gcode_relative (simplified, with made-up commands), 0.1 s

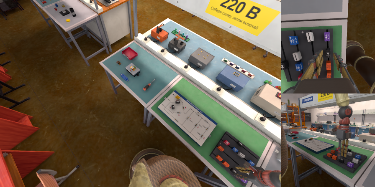R 500 -236 81, 0 1 -100, -99 -16 0, 40. Base. Camera 15 240 1055, 26 38 -89, 82 -57 0

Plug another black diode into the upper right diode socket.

G91 G1 X0.4 Y0.5 Z0.1
